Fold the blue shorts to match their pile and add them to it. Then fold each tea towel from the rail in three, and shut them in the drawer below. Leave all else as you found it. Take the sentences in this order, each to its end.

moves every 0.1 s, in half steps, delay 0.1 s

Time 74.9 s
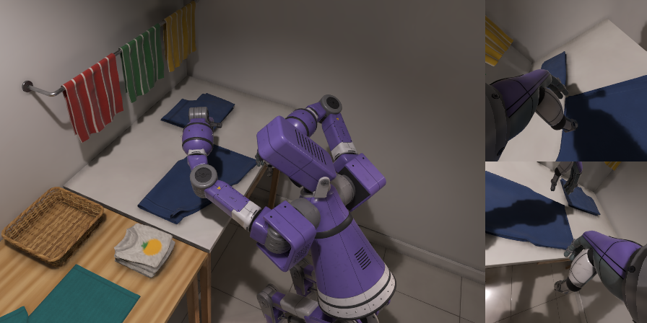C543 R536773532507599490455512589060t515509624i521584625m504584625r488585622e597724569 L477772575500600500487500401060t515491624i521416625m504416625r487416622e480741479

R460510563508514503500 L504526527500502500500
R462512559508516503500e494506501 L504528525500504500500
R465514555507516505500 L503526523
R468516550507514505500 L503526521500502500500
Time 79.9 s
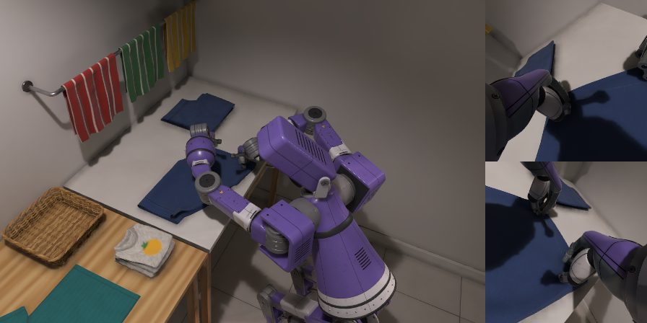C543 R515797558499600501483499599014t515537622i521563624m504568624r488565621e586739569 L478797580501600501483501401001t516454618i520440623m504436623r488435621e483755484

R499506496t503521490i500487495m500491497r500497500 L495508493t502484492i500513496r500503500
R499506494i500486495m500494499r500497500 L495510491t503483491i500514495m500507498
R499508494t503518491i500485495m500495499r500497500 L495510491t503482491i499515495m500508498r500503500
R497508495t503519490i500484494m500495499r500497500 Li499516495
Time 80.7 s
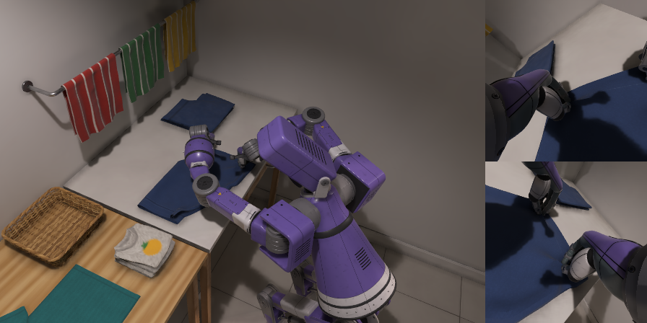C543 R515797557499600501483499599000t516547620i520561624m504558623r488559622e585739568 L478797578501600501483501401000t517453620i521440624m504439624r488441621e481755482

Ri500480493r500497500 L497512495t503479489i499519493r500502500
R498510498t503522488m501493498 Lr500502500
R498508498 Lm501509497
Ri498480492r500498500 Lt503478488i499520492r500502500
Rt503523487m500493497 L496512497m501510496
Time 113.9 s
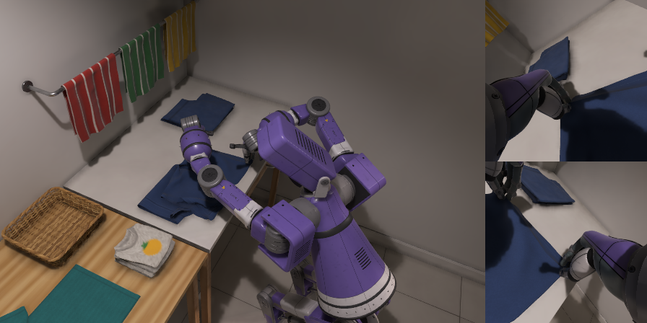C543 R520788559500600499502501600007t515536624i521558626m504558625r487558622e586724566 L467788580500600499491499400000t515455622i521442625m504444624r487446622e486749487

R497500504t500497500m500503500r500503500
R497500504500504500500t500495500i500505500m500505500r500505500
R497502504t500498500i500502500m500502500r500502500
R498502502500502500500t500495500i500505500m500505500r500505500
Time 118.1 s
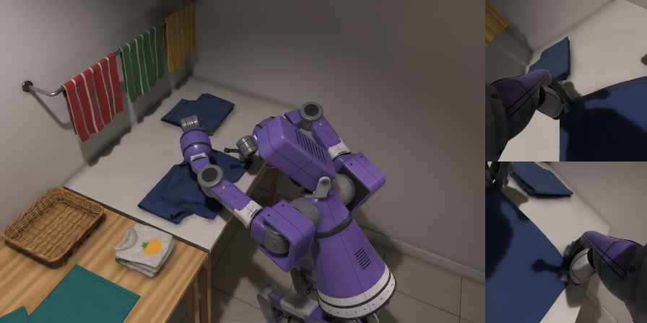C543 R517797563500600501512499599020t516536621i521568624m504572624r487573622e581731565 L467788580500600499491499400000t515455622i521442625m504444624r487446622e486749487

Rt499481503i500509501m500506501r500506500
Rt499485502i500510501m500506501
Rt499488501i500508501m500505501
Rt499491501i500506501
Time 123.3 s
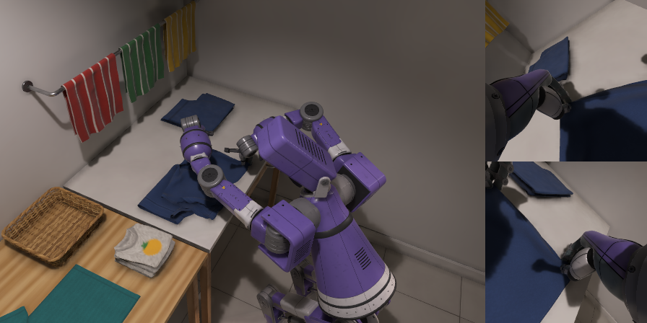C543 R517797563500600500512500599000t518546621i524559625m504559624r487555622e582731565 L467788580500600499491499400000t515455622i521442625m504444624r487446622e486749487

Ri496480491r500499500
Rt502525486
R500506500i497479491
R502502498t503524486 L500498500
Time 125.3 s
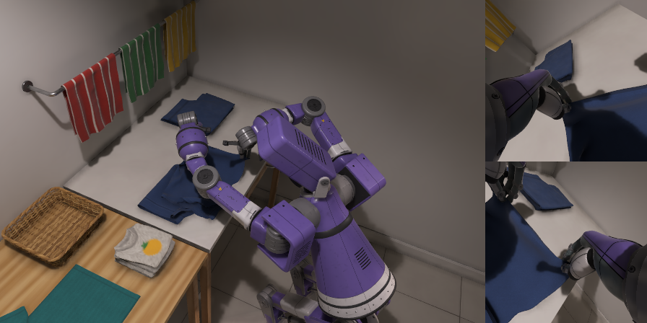C543 R514780554501600500505500600000t517547621i523559625m503556623r487554622e580721561 L465779575500600499491499400000t515455622i521442625m504444624r487446622e482746483

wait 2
L500500500
hold
L500500500502500500500
R500498498 L500496498
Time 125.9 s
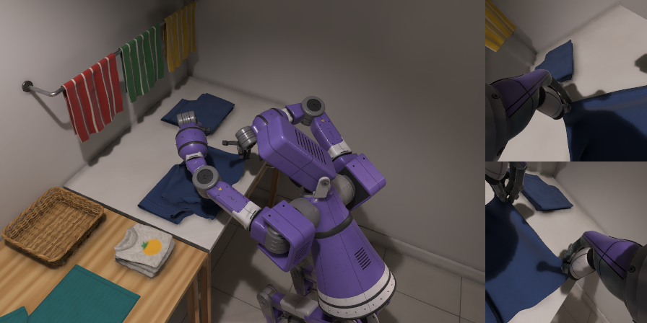C543 R514779554501600500505500600000t517547621i523559625m503556623r487554622e579721561 L465779575500600499491499400000t515455622i521442625m504444624r487446622e482746483

R497492493500498502500 L497492493
R494484489500496502500 L494486489
R493478483500496500500 L493480483
R491472478500496500500 L490474476
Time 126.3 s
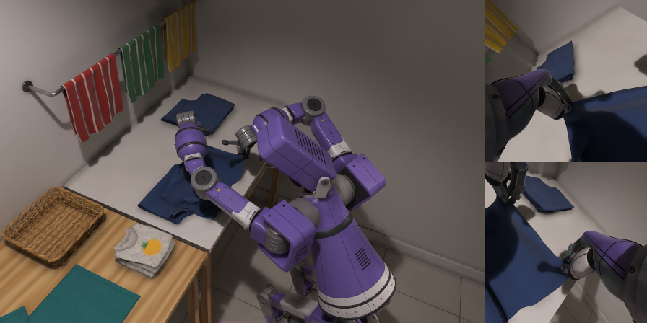C543 R513777552500600500504500600000t517547621i523559625m503556623r487554622e579721561 L464777573500600500491500400000t515455622i521442625m504444624r487446622e481745481

R488466472500494500500 L488470472
R485464467500494500500 L485470467
R483470465500494500500 L485472465
R484474463500492500500 L485476465
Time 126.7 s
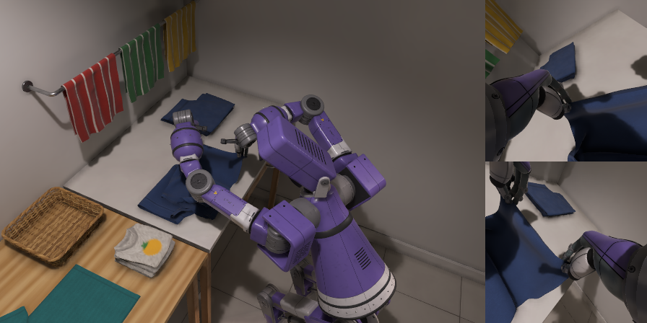C543 R510770546500600500500500600000t517547621i523559625m503556623r487554622e577718558 L461771567500600500491500400000t515455622i521442625m504444624r487446622e477744476

R485482463500492500500 L485482465
R484488463500492500500e479486479 L484490463
R482496461500494500500 L484498463500500498500
R482500461500492500500 L484500461
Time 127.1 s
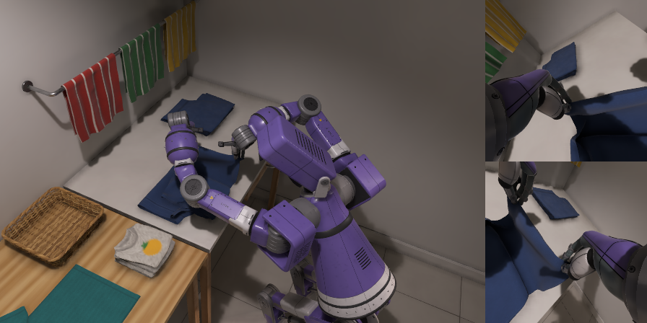C543 R507767538500600500494500600000t517547621i523559625m503556623r487554622e573715554 L458768560500600500491500400000t515455622i521442625m504444624r487446622e473743470

R480502458498492500500 L482502459e480500456
R480500456498492502500 L482502459e482500459
R481500454500492502500 L480500456
R481502453500492500500 L480502456
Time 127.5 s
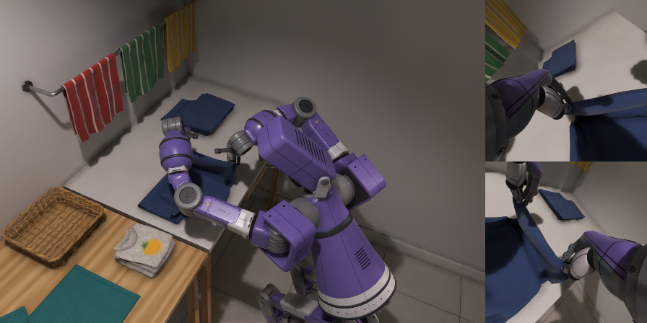C543 R503767529500600499488501599000t517547621i523559625m503556623r487554622e567714549 L454768551500600501491501400000t515455622i521442625m504444624r487446622e469744461

R481504454500492500500 L480504456
R480506456500492500500 L480504458
R480504458500492500500 L482502461
R482504459500492500500 L484502461
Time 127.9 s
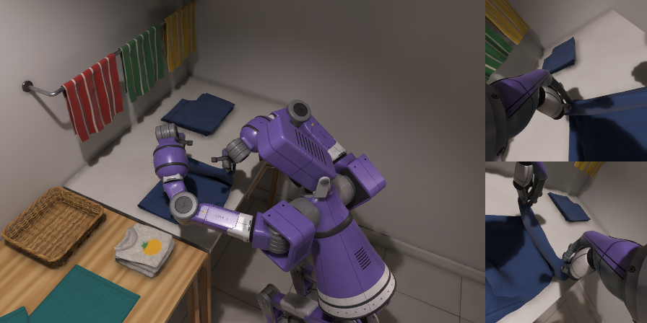C543 R499768520500600499483501599000t517547621i523559625m503556623r487554622e561715544 L450769542500600501491501400000t515455622i521442625m504444624r487446622e466746453

R484506461500492500500e481500477 L484506463
R485512463500492500500e482498475 L485510465
R485516465500492500500 L485514467
R485520467500494502500 L485518467
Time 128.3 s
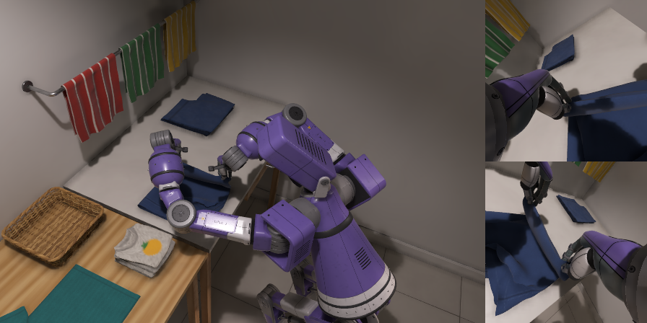C543 R495770510500600500476500597000t517547621i523560625m503556623r487554622e555715537 L446771533500600501491501400000t515455622i521442625m504444624r487446622e464748444

R485526467500494502500 L487524468
R487532468500492500500 L487530470
R487536470500492500500 L487532470
R486540472498494500500 L486536472
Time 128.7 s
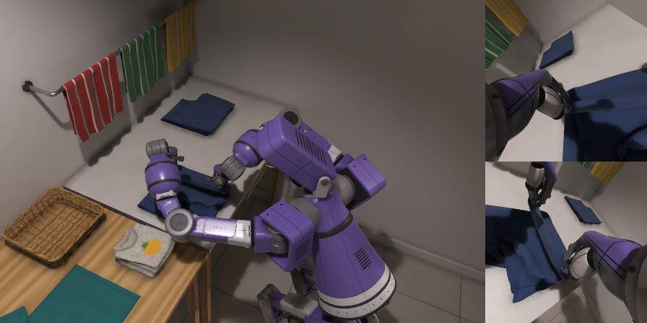C543 R492776504500600500472500596000t517547621i523560625m503556623r487554622e552718534 L444776527500600501491501400000t515455622i521442625m504444624r487446622e464751439

R488542472498494500500 L488538472
R490540476500494500500e481536491 L490538476e500510472
R493536479500494500500e481542493 L491534480
R494530485500496502500e488528496 L493528483
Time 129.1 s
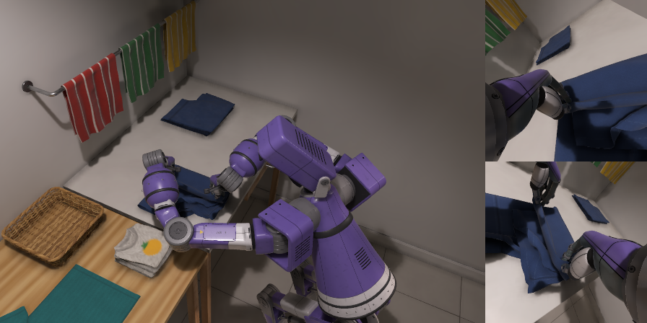C543 R489785498500600499468501595000t517547621i523560625m503556623r487554622e547726531 L441784521500600501491501400000t515455622i521442625m504444624r487446622e464754431

R496522489500496502500 L496520487
R497512493 L497510493
hold
hold
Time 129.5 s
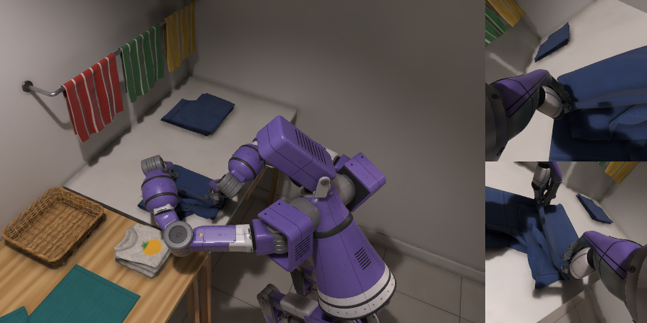C543 R489788497500600499466501594000t517547621i523560625m503556623r487554622e546728530 L440787519501600501491501400000t515455622i521442625m504444624r487446622e464755430

L500500500
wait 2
R500500500496500497500t502521489i497480492m501494498 L502500500496502501500t504476487i499518493m500507497
R502502502494502497500t500508497i497488496m501498500r500503500 L504500501491502503500t502490496i499510497m500502500r500497500
R501502504492502497500t499492502i497498499m501503501r500506500 L504500503490502502500t500506501i499501500m500497501r500494500
R502500502490502496500t498487503i498501500m500504501r500506500 L502500502490502500500t500511503i498497501m500496502r500494500
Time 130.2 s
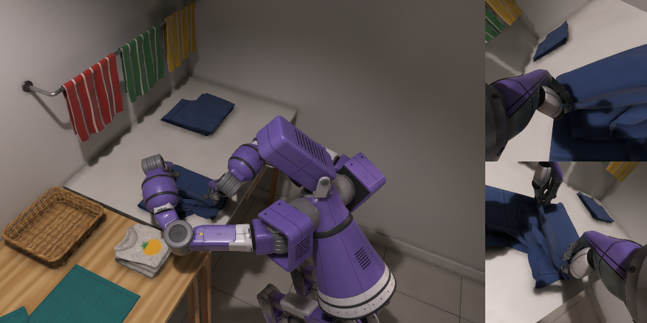C543 R489788497501600497467503594000t517547621i523559626m504556624r487555622e546728531 L441787519500600498490498400000t515456622i523443625m504444624r487446622e464755431

R500500502490502496500t498481503i499505500m500508501r500508500 L502500502492504501500t500516503i499493501m500491501r500492500
R499500504490502496500t499489502i500504500m500504501r500503500 L504500503492504501500t500510502i500496501m500496501r500497500
R499500504492502497500t500491501i500507500m500507501r500507500 L504500501490502502500t500508500i500493500m500494500r500493500
R501502504492502497500t500498500i500502500m500502500r500503500 L504500503490502502500t500501500i500499500m500499500r500498500
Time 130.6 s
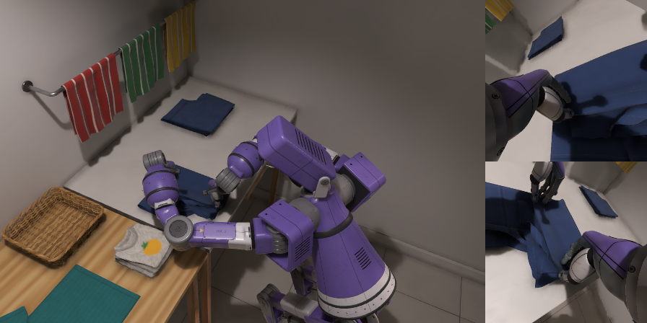C543 R489789498503599489468511594019t515530624i521563625m504563625r487563622e547730533 L441787520499599490488490401018t515470625i521437626m504437626r487437622e464753435

R502502502490502496500t500494500i500506500m500506500r500507500 L504500503490502500500t500505500i500494500m500494500r500494500
R501502504490502496500t500499500i500502500m500502500r500502500 L504500503490502500500t500501500i500499500m500498500r500498500
R499500504492502497500t500494500i500507500m500507500r500506500 L504500501491504503500t500506500i500493500m500493500r500493500
R500500502492502497500t500498500i500502500m500502500r500502500 L504500501491504503500t500501500i500499500m500499500r500499500
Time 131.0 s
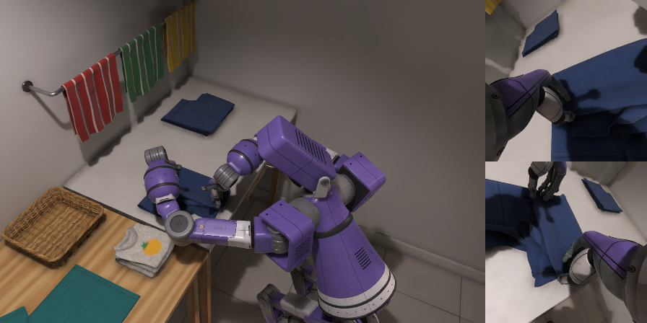C543 R489789498506598483470518594028t515525624i521568625m504569625r487569622e548731535 L442787520498598483487483402026t515474624i521433626m504432626r487432622e464752439

R500500502490502496500t500493500i500507500m500506500r500507500 L504500501490502500500t500506500i500494500m500495500r500494500
R501502504490502496500t500498500i500502500m500501500r500502500 L504500503490502500500t500502500i500499500m500499500r500499500
R499502504486502496500t500493500i500506500m500507500r500506500 L502502502488506502500t500507500i500494500m500494500r500494500
R498502502481504495500t500498500i500501500m500502500r500501500 L502502498483508503500t500501500i500499500m500499500r500499500
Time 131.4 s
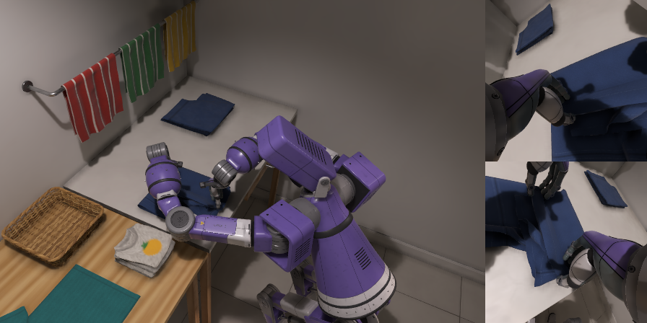C543 R489789498508597476472525593039t515520624i521574625m504574625r487575622e549733537 L443787520496597476484475404035t515478624i521428626m504428626r487427622e464751443

R498502502477504494500t500493500i500506500m500507500r500506500 L502502498481510503500t500506500i500494500m500494500r500494500
R498502500479504495500t501498500i500502500m500501500r500502500 L501502496481510503500t500501500i500499500m500499500r500499500
R495502493486502496500t501495500i500505500m500505500r500505500 L496500489t500506500i500494500m500494500r500494500
R492502485492500497500t500498500i500502500m500501500r500502500 L491500478496502501500t500501500i500499500m500499500r500499500
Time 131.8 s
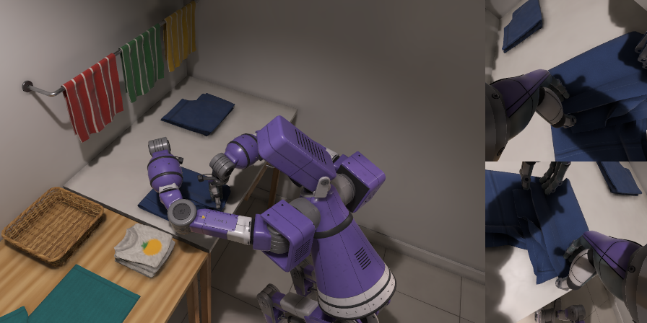C543 R489789498510592463475538589049t515515624i521579625m504579626r487579622e550736540 L443788519492593465479464409044t515483625i521423626m504423626r487423622e465749448

R490502476496498499500t500497500i500503500m500503500r500503500 L488502472t500506500i500495500m500495500r500495500
R490500476498496500500t500498500 L488502474t500502500i500499500m500499500r500499500
R489500480t500498500m500502500 L486502474t500504500i500496500m500497500r500497500
R489502480498498500500i500501500r500501500 L488500474t500502500i500498500
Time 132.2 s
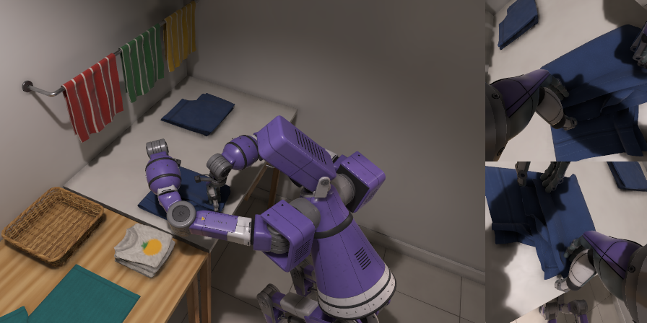C543 R487789493513591460475542587055t515512624i521582625m504582626r487582622e547737536 L440788513491593464479463410053t515487625i521420626m504419626r487419622e464750443

R489502478498496500500 L488500474m500498500r500498500
R489500478498496500500t500499500i500501500m500501500r500501500 L488500474t501501500i500499500
R489500478498498500500 L488502474
R491502480498498500500t500499500i500501500e492496485 L488502474t500501500m500499500r500499500e497492479
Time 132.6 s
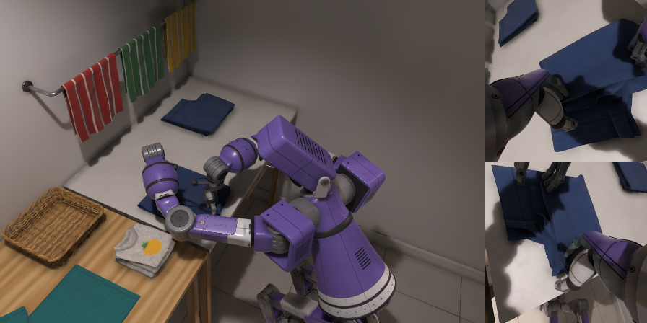C543 R485790489514590459473544586057t515511624i521583625m504583625r487583622e545738532 L437788507491593464479463410057t515489625i521417626m504417626r487417622e464750439

R491502478498496500500r501501500 L488502474e497492479
R489500480498496500500t500499500 L488500474t500501500i500499500
R489500480496498499500r500501500 L488502474
R491502480496498499500 L490500476
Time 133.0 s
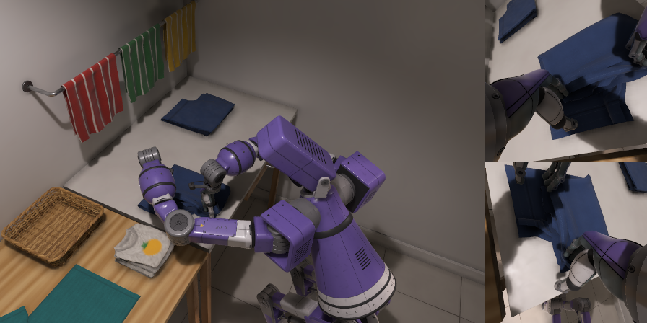C543 R482790484515589458471545584059t515510624i521584625m504583625r488584622e543738528 L435788502491593464479463410058t515490625i521417626m503416626r487416622e463749434

R494502487e498480488 L494500485
Re502460490
Re507450491 L500500500
R500500500m500501500e504454486 L498500500t500501500r500499500
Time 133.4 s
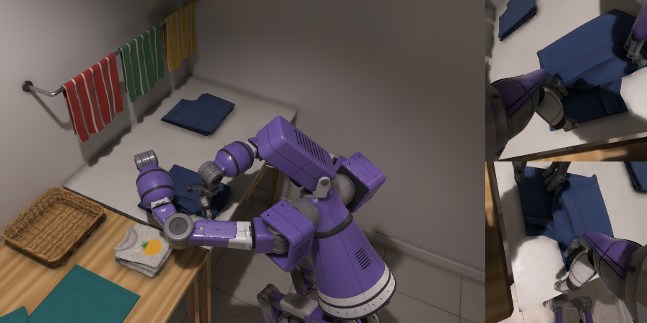C543 R481790482516589457471546584059t515510624i521584625m504583625r487584622e543734526 L434788499491593464479463410059t515490625i521416626m503416626r487416622e463749433

R497500491e501468482 L494502489
R492494485500498500500e499484482 L491496480
R494478489e500494490 L492482485504500499500
R498458502504498501500e500496498 L497460495508500499500
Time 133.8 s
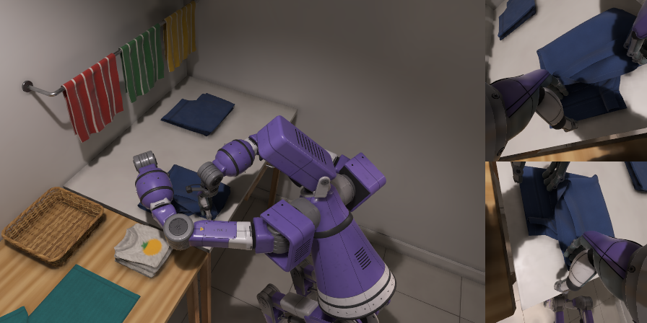C543 R480789480516589457470546583060t515510624i521584625m504584625r487584622e543727522 L432788497492593464479463410059t515491625i521416626m503416626r487415622e463749431

R499448508506500503500e504494503 L500452502510500498500
R499448508506500503500 L500450502510500498500
R499448506506500503500 L498452500510500498500
R501450506506500501500 L498454500510500498500
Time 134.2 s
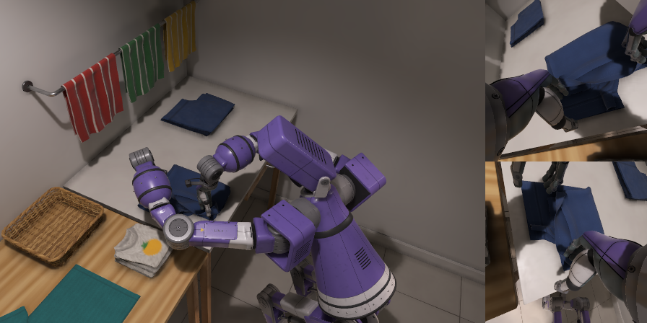C543 R480779482515590460469543585060t515510624i521584625m504584625r487584622e544724522 L432778497493595471478470407059t515491625i521416626m503416626r487415622e463746430

R501468504504500501500 L498470500
L500490500
R498500500
hold
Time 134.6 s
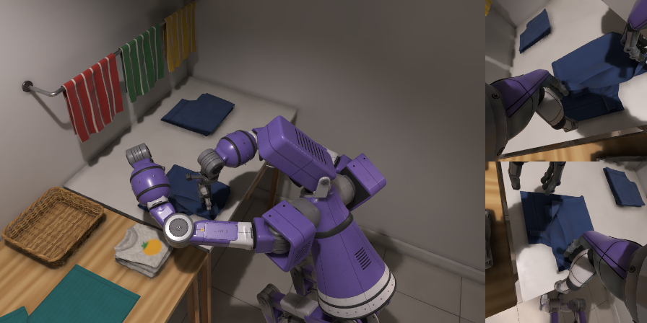C543 R480773482514591462469540586060t515510624i521584625m504584625r487584622e544722521 L432773497494597475478474406059t515491625i521416626m503416626r487415622e463745430

hold
hold
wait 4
Le499510506
Le498518510
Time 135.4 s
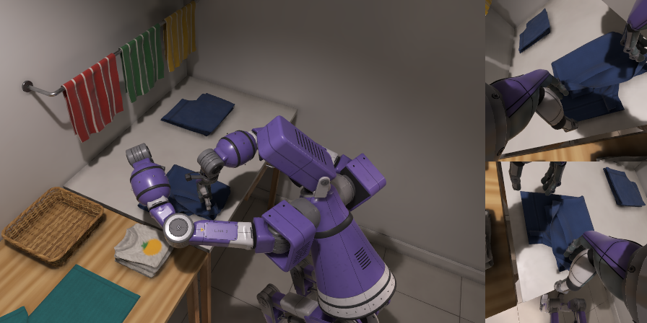C543 R480773482514591462469541586060t515510624i521584625m504584625r487584622e544722521 L432773497494597475478474406059t515491625i521416626m503416626r487415622e463745430

R500500500 L505500505
L515500510
L528500516498502502500
L541504525496504501500
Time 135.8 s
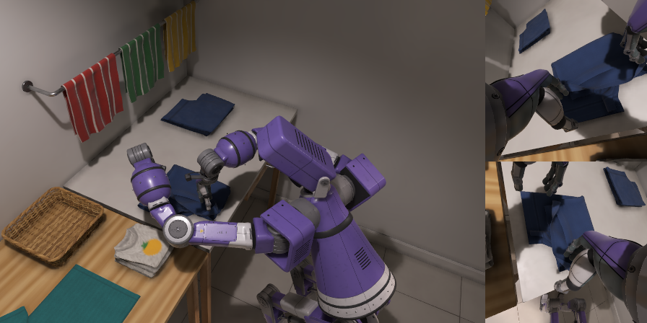C543 R480773482514591462469541586060t515510624i521584625m504584625r487584622e544722521 L434773498494596474478474406059t515491625i521416626m503416626r487415622e463747431

L548506530494504501500
L548506532494504501500
L548508532494506501500
L546512529496506501500
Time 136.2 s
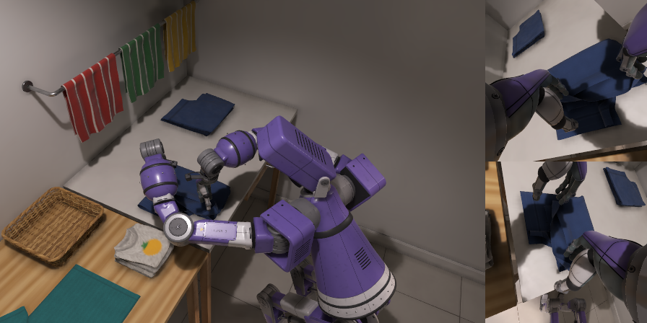C543 R480773482514591462469541586060t515510624i521584625m504584625r487584622e544722521 L444774505491595470475469408059t515491625i521416626m503416626r487415622e463748435

L542514527496504501500
L541514525494504501500
L539516524494504501500e504520529
L533518521494506501500
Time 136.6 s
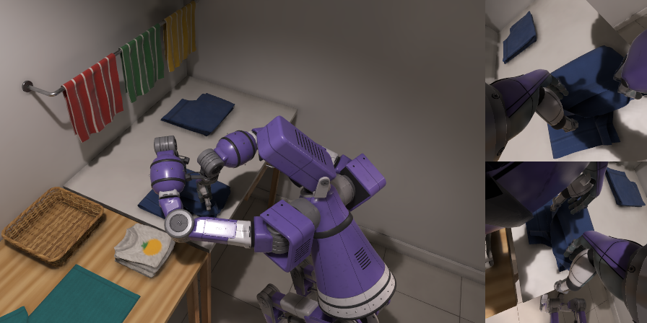C543 R480773482514591462469541586060t515510624i521584625m504584625r487584622e544722521 L453777510489594467472465411059t515491625i521416626m503416626r487415622e464751440

L529522519
L528528515498504500500
L524536514
L519542511500502500500
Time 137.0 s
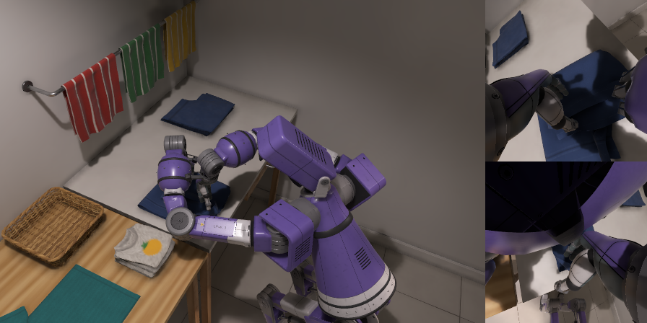C543 R480773482514591462469541586060t515510624i521584625m504584625r487584622e544722521 L458781513488593465470463412059t515491625i521416626m503416626r487415622e464753442

L515538508
L509530505
L504518503
L502508500
